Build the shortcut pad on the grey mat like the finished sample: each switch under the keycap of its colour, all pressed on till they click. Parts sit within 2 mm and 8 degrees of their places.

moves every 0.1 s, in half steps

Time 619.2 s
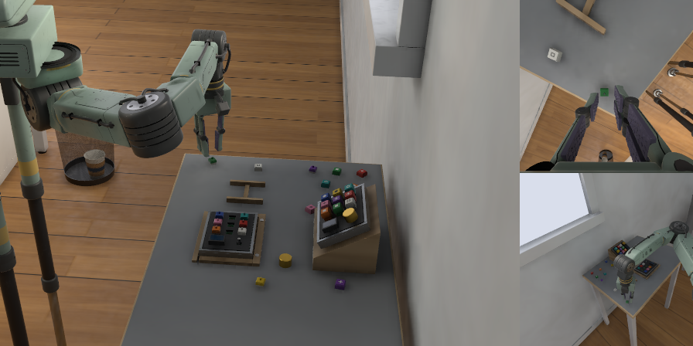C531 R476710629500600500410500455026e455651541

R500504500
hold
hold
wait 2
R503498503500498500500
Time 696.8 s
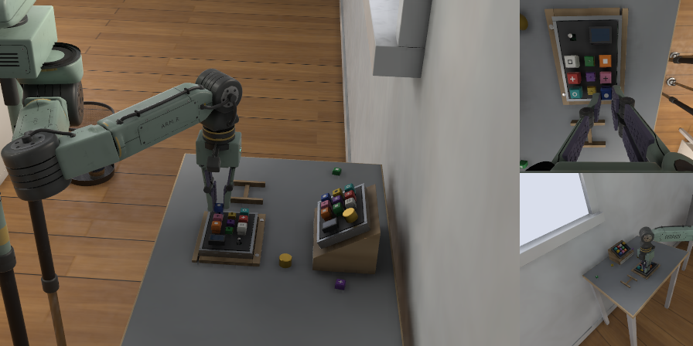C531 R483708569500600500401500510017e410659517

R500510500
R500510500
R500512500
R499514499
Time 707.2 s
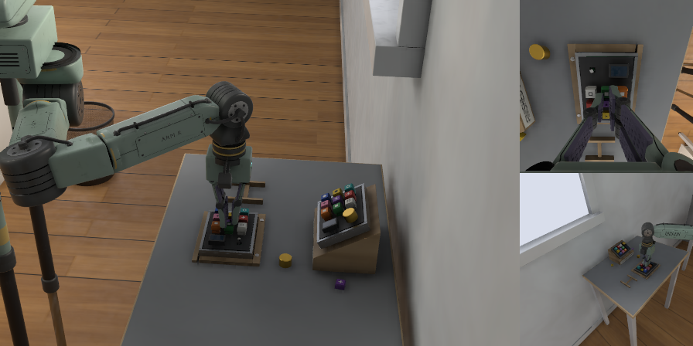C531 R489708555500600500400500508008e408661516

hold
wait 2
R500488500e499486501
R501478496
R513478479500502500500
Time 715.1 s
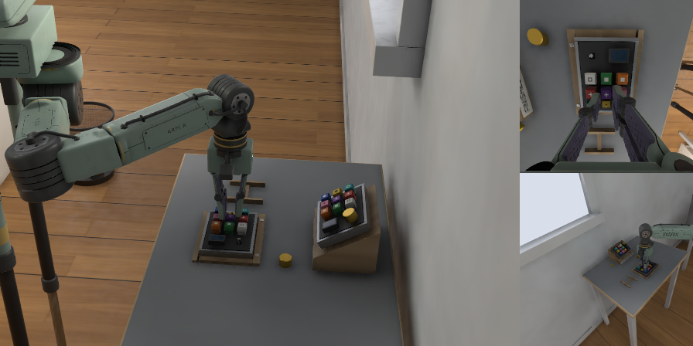C531 R489707562500600500400500508016e411659517

R500496506
hold
hold
R500506500
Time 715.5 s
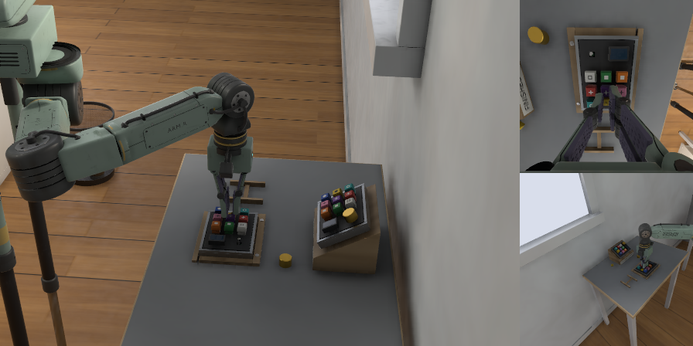C531 R489707562500600500400500508008e412659517

R500512500
R500518500
R500516500
R500508500
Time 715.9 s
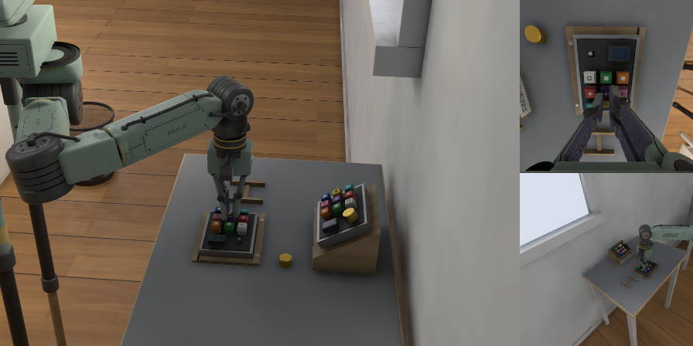C531 R489709562501600499400501508008e412660517

R500500500
R500498500
hold
hold
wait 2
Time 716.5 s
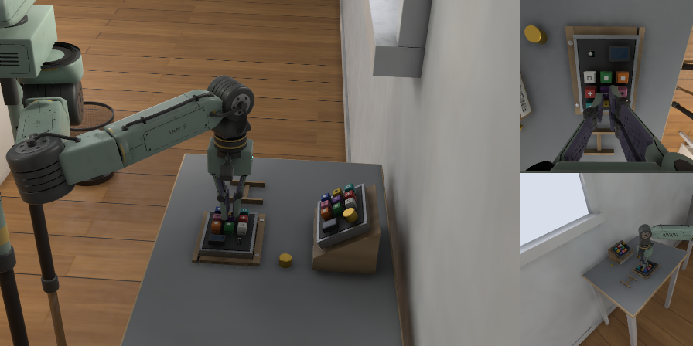C531 R489708562500600500400500508008e412660517

R500488500e499488501
R503478503500502500500e503482503
R517478514500508500500e521482507
R535488530500516500520e542484512
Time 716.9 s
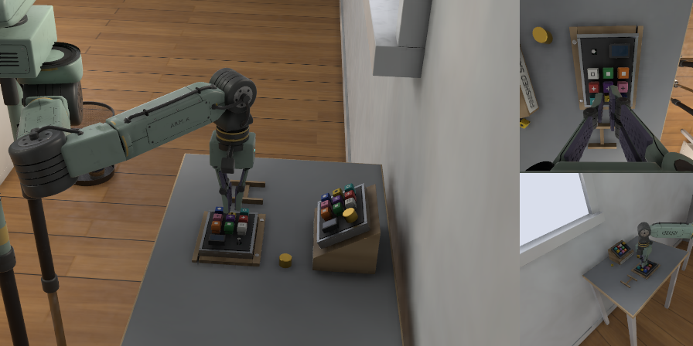C531 R491705564500600500401500511008e413657518

R559494543501524501500e568484520
R578498550500530500500e585482529
R589502550500534500500e597488539
R593506546500534500500e592492541
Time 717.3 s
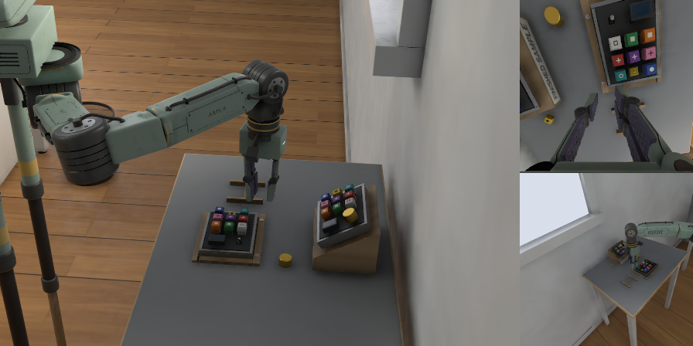C531 R507705573499600500405499532028e430654523

R597508541500536500500e587496546
R602512537499536499500e589498553
R602516532499536499500e582504554
R600520525500536497500e579508557
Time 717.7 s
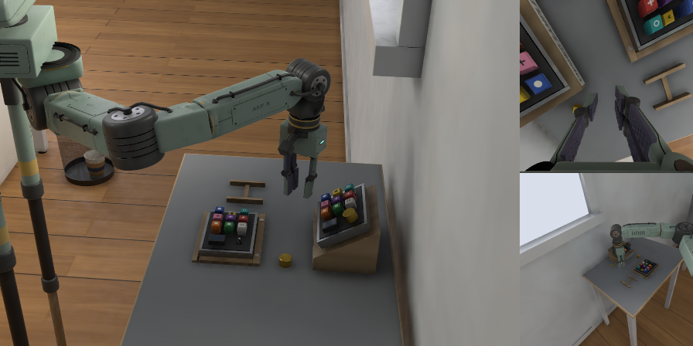C531 R528707581499600500416499555028e448654534

R595522516500534497500e568512554
R588524509500530497500e556512551
R569522499500524497500
R547518493499516499500
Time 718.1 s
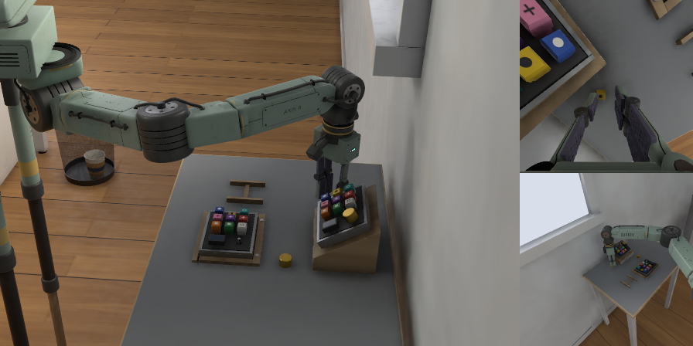C531 R544712582499600501429499570028e461656545

R523512492499510499500
R508508497
hold
hold
hold
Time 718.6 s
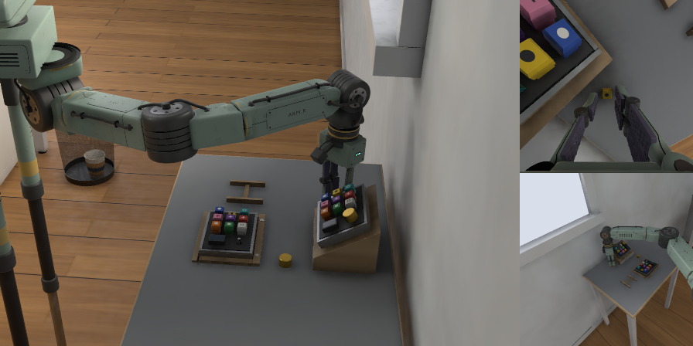C531 R546713582500600500431500572028e463657547

hold
hold
R500510500
R497520500500498500500
R497522500
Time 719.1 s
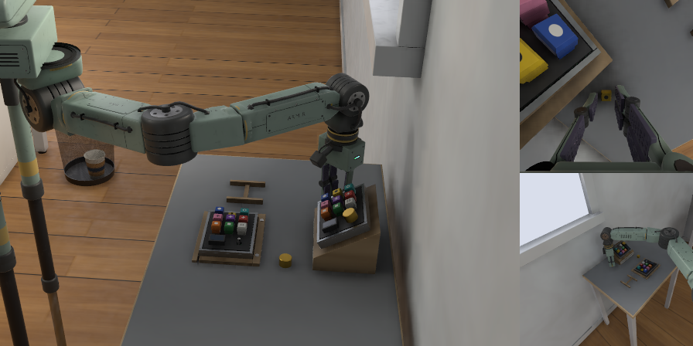C531 R545716582500600500430500571028e463658546

R500514500
R501508499
R500506500
R500504500
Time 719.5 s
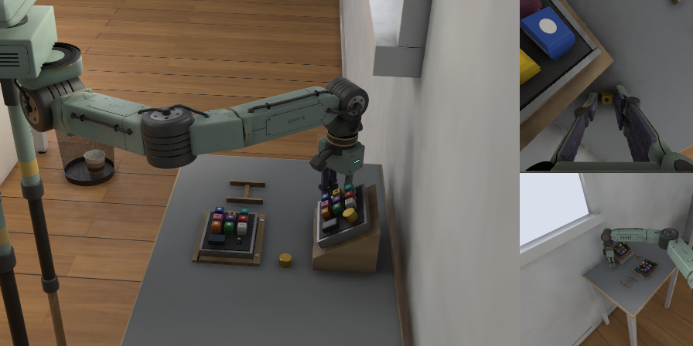C531 R545717582500600500430500571028e462660546

hold
R500500500500500500483
hold
hold
hold
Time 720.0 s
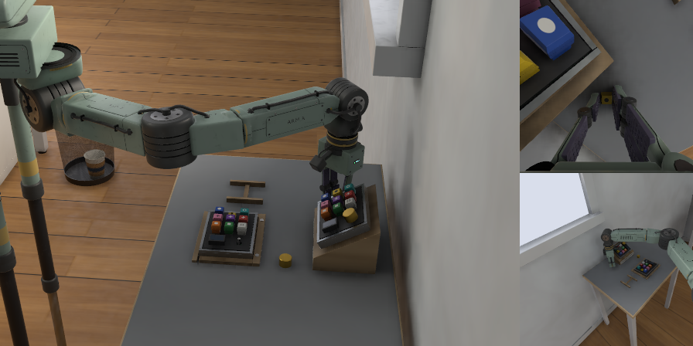C531 R545717582500600500430500571018e462660546

hold
hold
R500500500500500500493
R500500500500500500504
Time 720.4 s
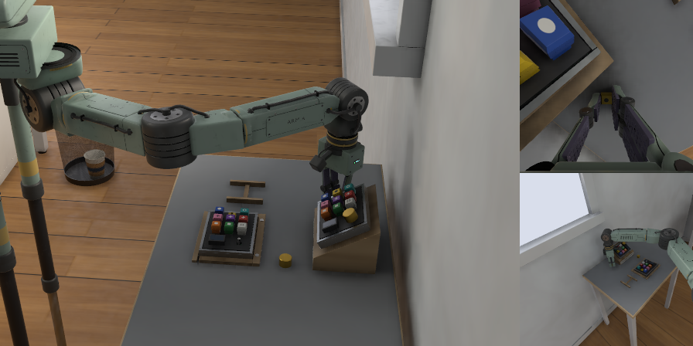C531 R545717582500600500430500571017e462660546

R500496500
R500482500
R499468501
R482462504500492500500
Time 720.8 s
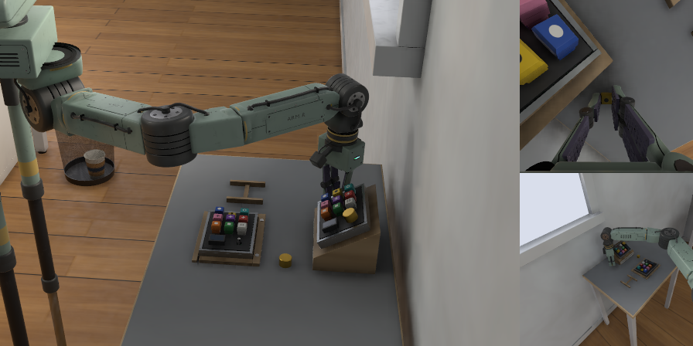C531 R545714582500600500430500571017e462658546

R462464504500484500500e476476479
R435466503500476500500e455474460
R418466500500470500500e444478452
R405470492500466500500e431484444
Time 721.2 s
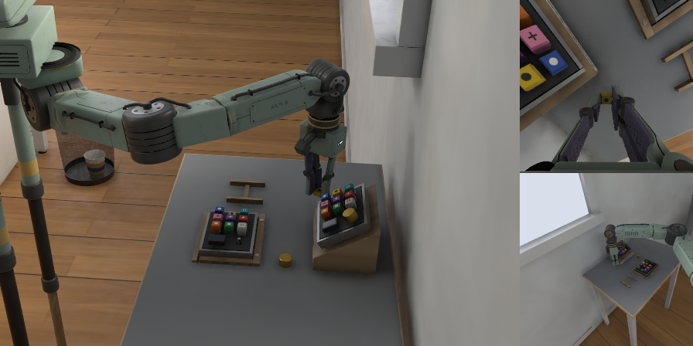C531 R534707582501600499420501560017e454654539

R401476485501466501500e427488446
R395482480501464504500e421496446
R395488474500464503500e420502450
R398494468500464503500e417508453
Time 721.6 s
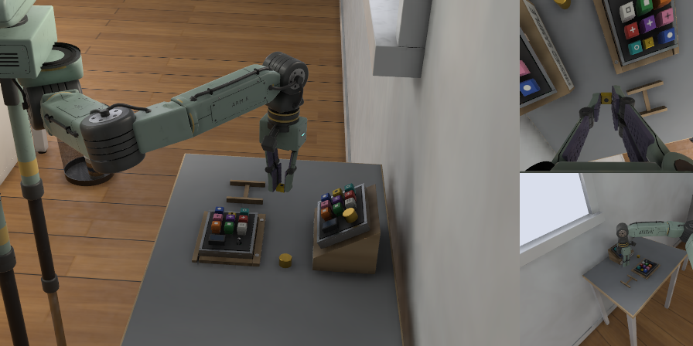C531 R513703579501600500407501538017e438652528

R403500464500464503500e411508456
R410504460501466501500
R422508459501470501500
R445510462500478503500
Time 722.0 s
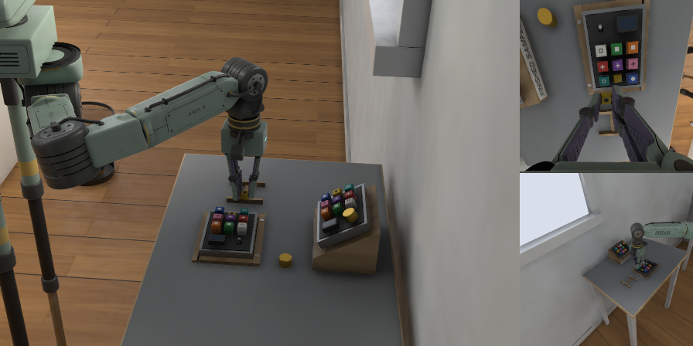C531 R495703571501600500401501515017e420655520

R465510467500484503500
R483508480
R493506493500496500500
R500504500
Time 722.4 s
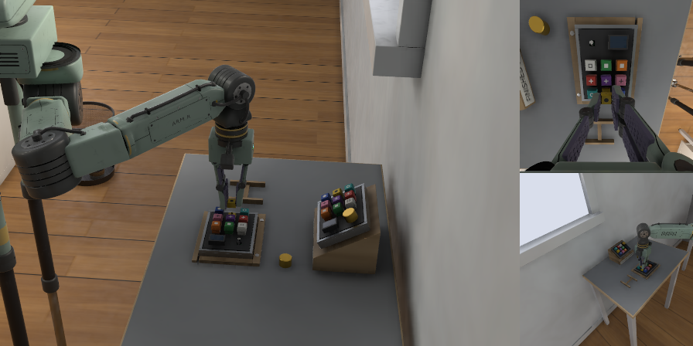C531 R490705566500600500400500508017e414658518

hold
hold
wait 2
R500508500
R499516499
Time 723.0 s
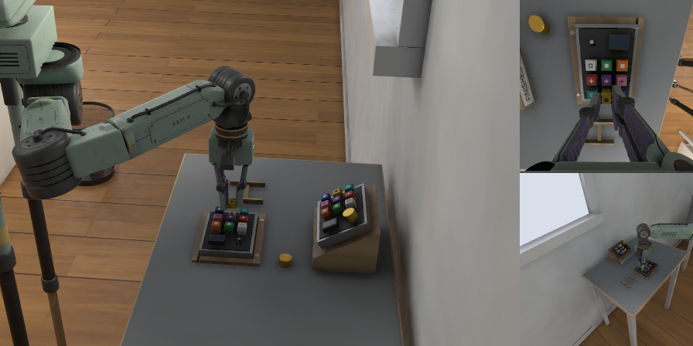C531 R490706566500600500400500507017e415658518

R499518499e497500500
R501512499e496498499
hold
R500502500500500500510
